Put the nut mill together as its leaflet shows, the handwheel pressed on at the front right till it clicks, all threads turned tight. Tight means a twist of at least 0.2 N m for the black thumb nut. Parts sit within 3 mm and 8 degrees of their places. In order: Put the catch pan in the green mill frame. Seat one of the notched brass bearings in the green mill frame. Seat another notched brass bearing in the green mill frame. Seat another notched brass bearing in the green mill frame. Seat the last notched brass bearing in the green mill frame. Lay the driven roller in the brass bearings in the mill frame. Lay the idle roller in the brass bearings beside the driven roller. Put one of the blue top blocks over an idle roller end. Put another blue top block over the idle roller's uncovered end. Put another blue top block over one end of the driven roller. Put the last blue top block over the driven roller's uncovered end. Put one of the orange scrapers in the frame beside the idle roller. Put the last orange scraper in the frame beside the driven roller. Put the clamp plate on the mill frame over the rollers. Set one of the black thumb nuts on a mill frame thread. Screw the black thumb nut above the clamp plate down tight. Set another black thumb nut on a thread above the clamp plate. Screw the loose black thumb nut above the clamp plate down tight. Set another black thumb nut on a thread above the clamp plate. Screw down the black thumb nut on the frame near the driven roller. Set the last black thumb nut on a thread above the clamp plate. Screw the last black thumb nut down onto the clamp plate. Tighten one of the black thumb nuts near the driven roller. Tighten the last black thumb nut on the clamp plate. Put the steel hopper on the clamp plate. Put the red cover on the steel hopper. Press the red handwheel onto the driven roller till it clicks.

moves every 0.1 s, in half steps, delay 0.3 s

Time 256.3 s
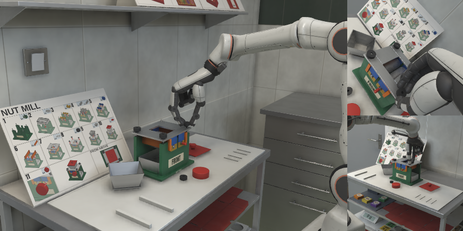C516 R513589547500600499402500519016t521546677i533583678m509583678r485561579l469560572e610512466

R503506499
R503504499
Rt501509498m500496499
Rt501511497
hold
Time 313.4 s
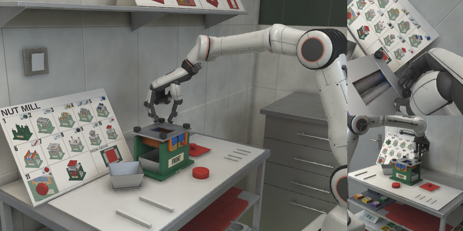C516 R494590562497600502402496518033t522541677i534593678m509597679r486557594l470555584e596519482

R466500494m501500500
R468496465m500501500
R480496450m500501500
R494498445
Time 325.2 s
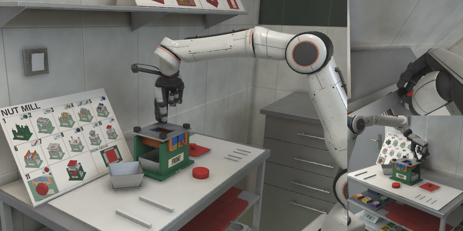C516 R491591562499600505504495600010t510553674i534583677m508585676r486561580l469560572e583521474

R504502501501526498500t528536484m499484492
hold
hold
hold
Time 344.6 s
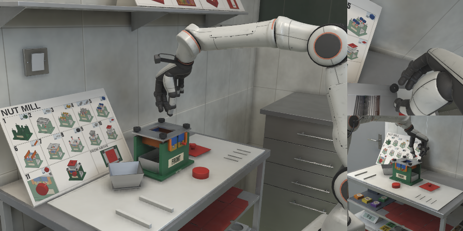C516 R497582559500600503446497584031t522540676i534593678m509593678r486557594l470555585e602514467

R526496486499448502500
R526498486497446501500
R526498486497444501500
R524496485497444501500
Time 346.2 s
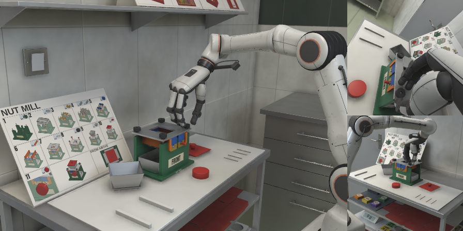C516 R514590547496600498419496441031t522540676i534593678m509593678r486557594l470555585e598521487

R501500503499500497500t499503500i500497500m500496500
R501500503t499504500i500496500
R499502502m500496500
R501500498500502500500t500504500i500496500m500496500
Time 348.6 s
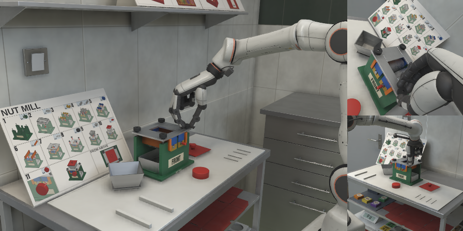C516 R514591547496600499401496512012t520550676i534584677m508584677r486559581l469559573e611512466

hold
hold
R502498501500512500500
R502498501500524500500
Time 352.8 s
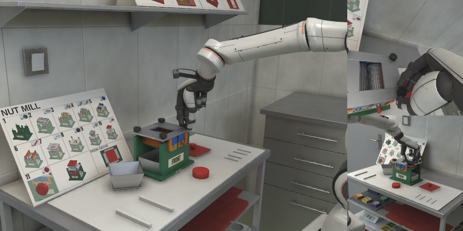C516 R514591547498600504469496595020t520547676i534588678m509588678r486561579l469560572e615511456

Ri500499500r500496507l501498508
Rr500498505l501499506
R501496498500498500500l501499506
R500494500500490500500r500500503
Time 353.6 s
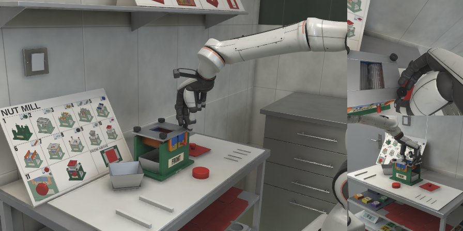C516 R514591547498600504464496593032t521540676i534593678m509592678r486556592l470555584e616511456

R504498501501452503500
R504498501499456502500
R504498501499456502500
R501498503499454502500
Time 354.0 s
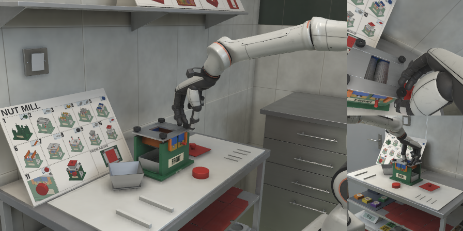C516 R514591547499600503435497576032t521540676i534593678m509592678r486557593l470555584e617510455

R502498501499452502500
R502498501499452502500
R502498501497448503500
R502500501497442501500
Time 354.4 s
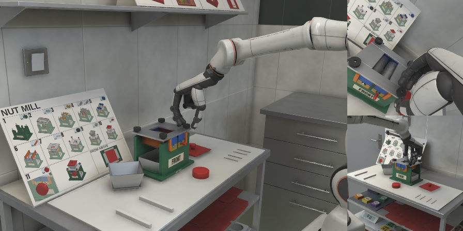C516 R514590547498600502413497550032t521540676i534593678m509592678r486557593l470555584e615511458

R501500503497438501500
R501500503497432501500
R501500503496426499500
R502500501496426499500
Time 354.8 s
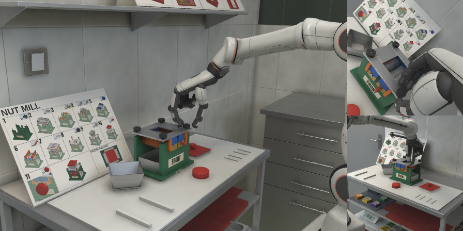C516 R514590547496600501401496511032t521540676i534593678m509592678r486557593l470555584e610512467

R502500501496434499500
R502500501496448499500
R500500500496466499500
R501500498
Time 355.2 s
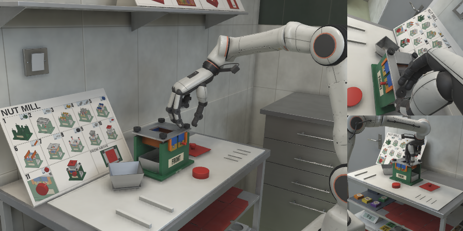C516 R514590547496600499409496459032t521540676i534593678m509592678r486557593l470555584e601518482

hold
hold
hold
R503502499500498500500t500503501i500496500m500496500
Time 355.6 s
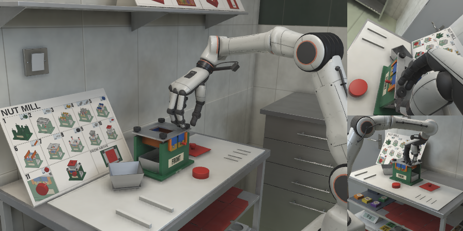C516 R514590548496600497420496441032t521540676i534593678m509592678r486557593l470555584e597521487

R500504500i500495500m500495500
Rt500504500i500495500m500495500
R501500498500504500500t500505500i500495500m500495500
R503500499500516500500t500505500i500495500m500495500
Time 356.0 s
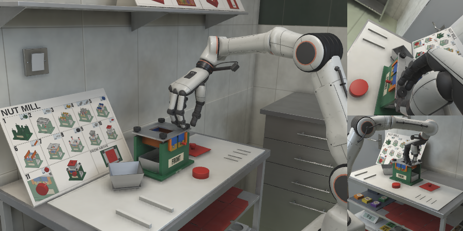C516 R514591548497600497420496440027t521542677i534590678m509589678r486557593l470555584e597521488

R504500499500528500500t500504500i500495500m500495500
R505502498500536500500t500500499i500497500m500501500
R505502498502538501500t501514496i498493498m500494497r500501499l500500499
R504502499502538501500t503528490i497488495m499487494r500500496l501500496
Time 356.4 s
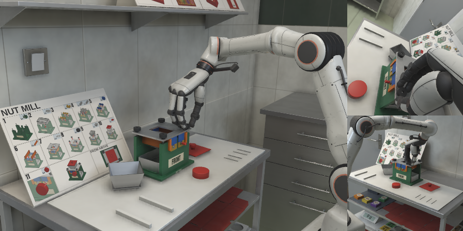C516 R514591547497600497414496449018t521546677i534585678m509585678r486557593l470555584e599520485

R504502499502538501500t505539485i496482493m499480491l501501496
R503500499502538501500r500500496l501501496
R502500501502534501500t508537485r500500496l501501496
R502500501502522501500t511537485m498480491r500501496
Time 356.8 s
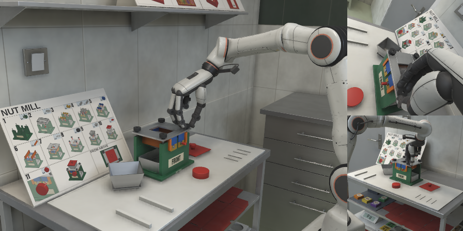C516 R514591547496600498403496475014t518549676i534582678m509585678r486557590l470556581e605515477

Rr500501496l501501497
Rt513537485m498479490r500501496l500501497
hold
R501500503500504500500t514537485r499501496l500501497
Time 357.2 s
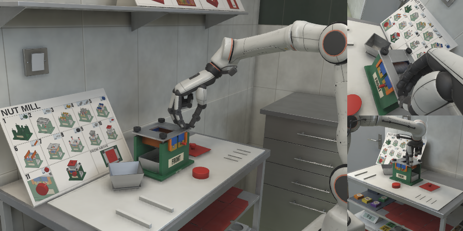C516 R514591547495600499400495491013t516549676i534581677m508585678r486557585l470557577e608513471

R501500503500518500500
R502500501500532500500
R503500499500538500500i496484493r500502498l500501499
R501500498502536501500
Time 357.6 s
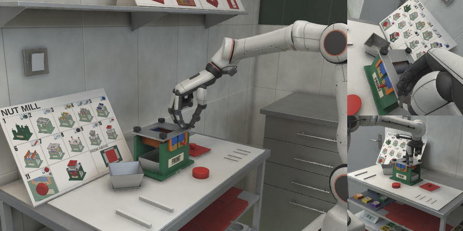C516 R514591547495600499400495496013t517549676i534581678m508585678r486558581l470558574e608513470

R503500499503522499500t515537485r500502499l500501499
R503498499
R503498499500504500500
hold
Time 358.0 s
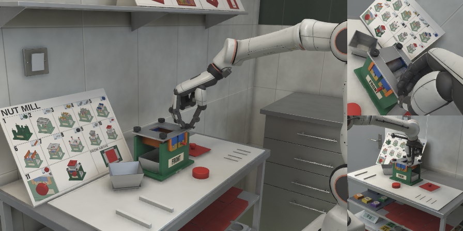C516 R514591546496600500402496518013t516549676i534581677m508585678r486560580l469559573e612512464

hold
R503500499500514500500
R503500499500526500500t516537484r499501499
R503500499500532500500
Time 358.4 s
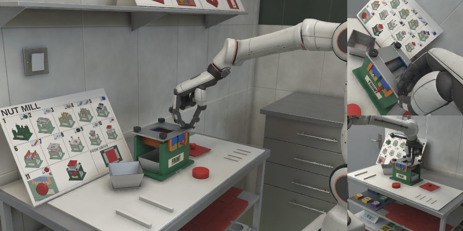C516 R514591546496600500402496519013t517549676i534581677m508585678r486560580l469560572e612511464

R503500499500532500500
R503500499500532500500
R503500499500530500500t517537485i496483493
R503500499500518500500
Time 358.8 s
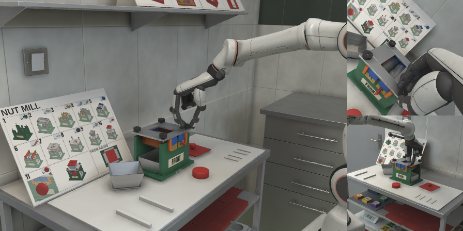C516 R514591546496600501408496538013t517549676i534582677m508586678r485561579l469560572e615511460

hold
R503500499501504498500
hold
hold
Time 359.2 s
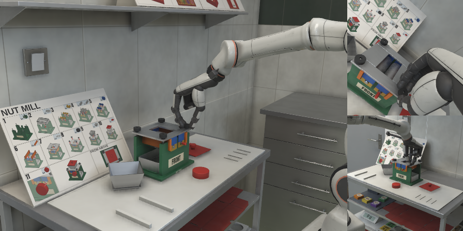C516 R514591546496600502413496549013t518549676i533582677m508586678r485561579l469560572e616511457

R503500499500514500500t517537484m499478489
R503500499500526500500
R503500499500532500500
R503500499500532500500
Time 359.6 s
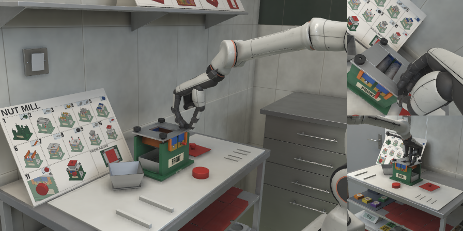C516 R514591546497600502415496552013t518549676i533582677m508586678r485561579l469560572e616511457

R503500499500534500500
R503500499500530500500t518537484i496482492
R504498499500520500500
Rt508533486i497482493m500476489
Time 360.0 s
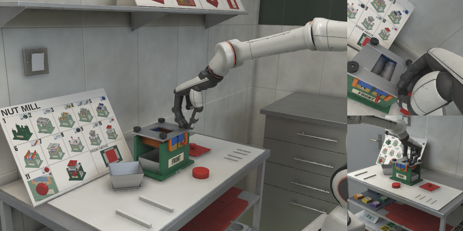C516 R514591546497600503428496570013t518549676i533582677m507586678r485561579l469560572e618510455

Rt490521490i498484494m501480491
Rt489519491
Rt494518492i497485494
Rt493508497i498491497m499487494r500499502l501499502
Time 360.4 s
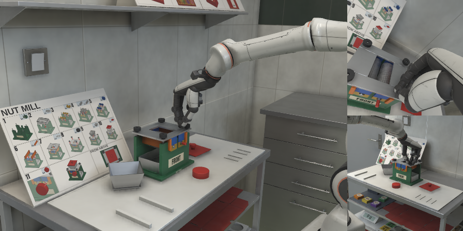C516 R513591546497600503434495575000t537565671i533580677m507584678r485561579l469560572e618510455

Rt490490503i499503500m500499498r501497509l502497507
Rt488476506i500512501m500507500l502495509
Rt486473506m501508500r500498511l501497509
Rt484473505i501510501m500506500
Rt491489501i501504500m500503500r500499504
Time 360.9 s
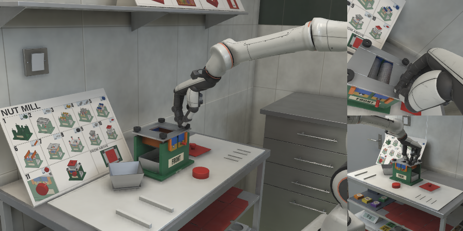C516 R513591546497600503435495576000t536563671i533582677m508587678r486558585l470557577e618510455

Rt497500500i500501500m500501500r500500502l500500502
R500498500t501504500m500499500
Rt502504500
hold
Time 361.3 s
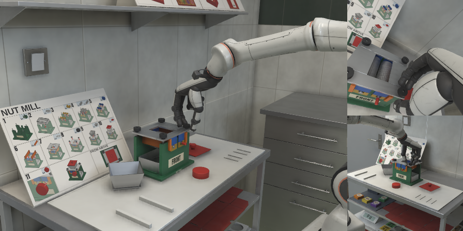C516 R514591546497600503435496576037t520535677i534593678m509594678r486557593l470555584e618510455

R504494501500494500500
R503492503500484500500
R503494503500472500500
R503500503500460500500
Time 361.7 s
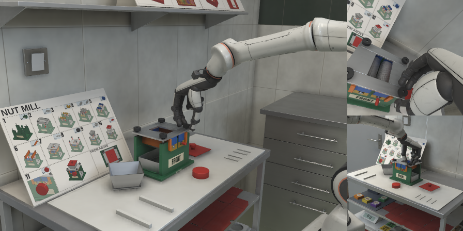C516 R514591546497600503434496575032t521540677i533593678m509593678r486557594l470555585e618510455

R503500503500454500500
R502498501497452501500
R502498501497452501500
R501498503499450502500
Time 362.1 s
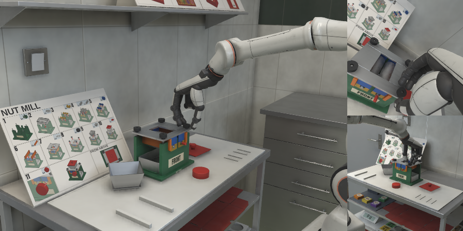C516 R514591547497600503418496558032t521540677i533593678m509593678r486557594l470555585e616511457

R502500501499442502500
R502500501497438501500
R501500503496432501500
R501500503496428499500
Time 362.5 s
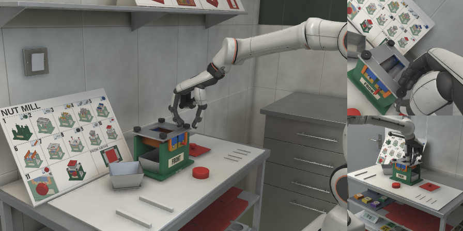C516 R514590547496600502403496523032t521540677i533593678m509593678r486557594l470555585e612511464

R501500503498428499500
R502500501496434499500
R502500501496448499500
R502502501496464499500
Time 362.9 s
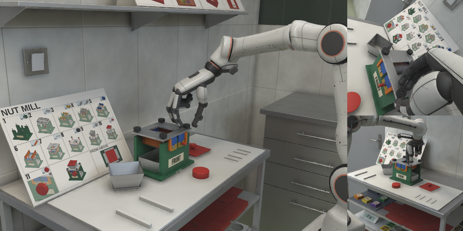C516 R514590547496600500404496472032t521540677i533593678m509593678r486557594l470555585e603516478

R503500499496482499500
hold
hold
hold
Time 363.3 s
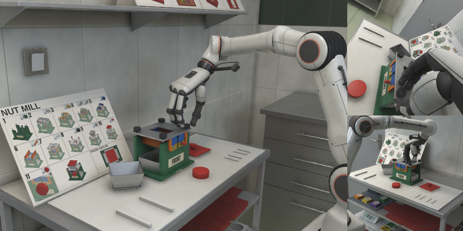C516 R514590548496600498419495441032t521540677i533593678m509593678r486557594l470555585e597521487

R500502500t500503500i500498500m500497500
R500502500t500505500i500496500m500495500
R500502500t500505500i500496500m500495500
R503500499503502499500t500505500i500496500m500495500
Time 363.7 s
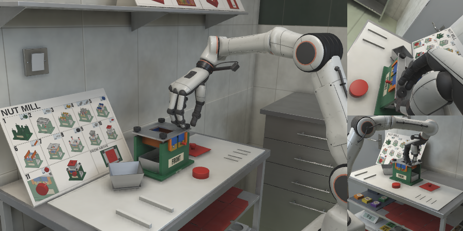C516 R514590548497600497420495440031t521540677i533593678m509593678r486557594l470555585e597521488

R503500499502516501500t500505500i500496500m500495500
R503500497500530500500t500505500i500495500m500499500
R505500498500536500500t500500499i500495500m500501500
R503502497500538500500t501508498i500497499m500496498
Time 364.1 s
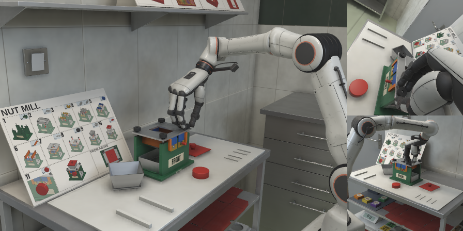C516 R514591548497600497419496442021t521546677i533588678m509587678r486557594l470555585e598520486

R503502499502538501500t503522493i499492497m499488496r500500497l501501497
R503500499502536501500t505536486i497486494m499482492r500500496l501501496
R503500499502536501500t506539484i497483494m499482492r500500496
R503500499502534501500t507536485i497485494m499483492r500500496l501501496
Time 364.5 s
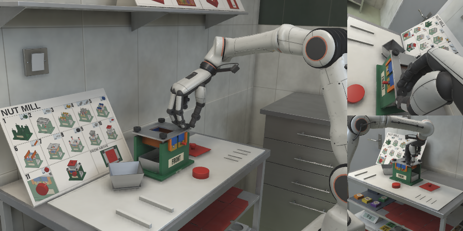C516 R514591547497600497406496466017t520547677i534584678m509586678r486557594l470555585e603516479

R501498498502522501500i497485494m499482492r500500496
R502498501502510501500t510538484i496485494m499481491r500500496l501501497
Rt512538484r500501496l500501497
Rr500501496l500501497
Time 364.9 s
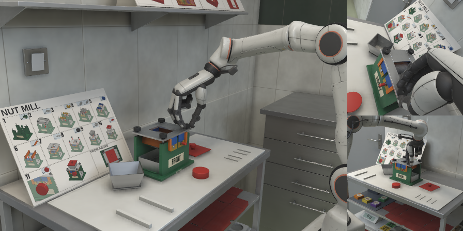C516 R514591547496600499401496490013t517550676i534582677m508585677r486557588l470557580e607514472

R501498503500504500500
R500498500500516500500t513538484r499501496l500501497
R500498500502530501500
R501498498502538501500
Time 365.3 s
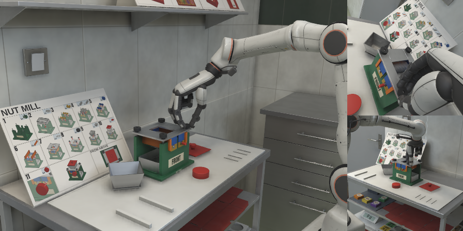C516 R514591547496600499400496492012t516550676i534582677m508585677r486558584l470558576e608513471

R502498501500538500500t516538484r500502498l500501499
R502498501500524500500
Rt520538484m499478490r500502499
hold
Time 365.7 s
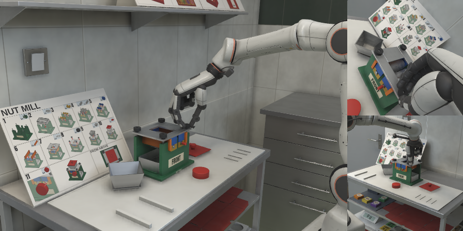C516 R514591546496600500401496513012t513550675i534582677m509586678r486559581l469559573e611512465

Rt521538484i496485494
R502498501500506500500
R502498501500518500500t522539484m498478490
R503500499500532500500
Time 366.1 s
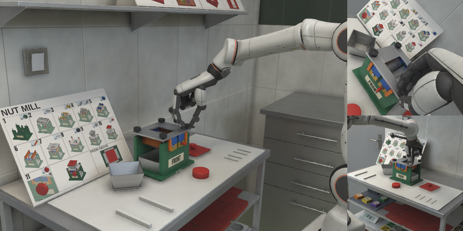C516 R514591546496600501402496519013t513550675i534582677m510586678r486560580l469560573e612511464

R501500498501538498500t523539483
R501498498501538498500
R503498499500524500500t525539483
hold
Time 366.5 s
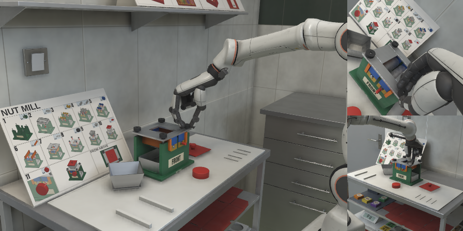C516 R514591546496600501406496533013t513550676i534582677m509587678r486560580l469560573e614511460

hold
R503500499498516499500t526540482m498477489
R501500498498530499500
R501500498500534500500
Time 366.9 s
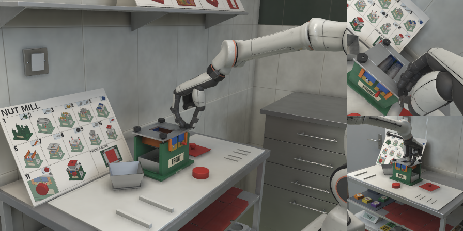C516 R514591546496600502410496544013t514550676i534582677m509587678r486560580l469560573e616511458

R501498498500532500500
R501498498500532500500
R501498498500532500500
R504500501501522498500t507533485i497485493m499476488
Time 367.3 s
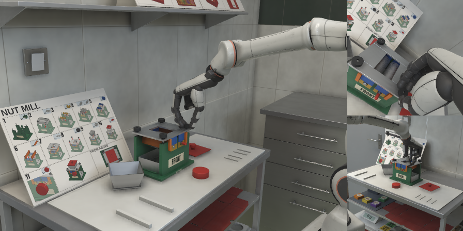C516 R514591546497600502420496560013t515550676i534582677m509587678r486560580l469560573e617510456

R510500497t489518492i498485495m499481492
Ri498485494
hold
Rt495517492i498483494
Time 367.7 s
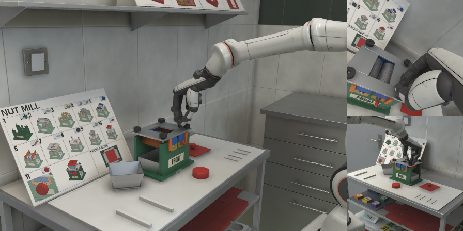C516 R512591547497600503431496572000t538569670i532582676m509583677r486560580l469560573e617510456

Rt493506497i499489496m500487494r500499502l501499502
R511500498t489486504i500501500m501500498r500499505l501499505
Rt487472507i501509501m501508500r500499509l502495508
Rt486470507i501510501m500509500r500498507l501497509
Rt483467507m500508500r500499503
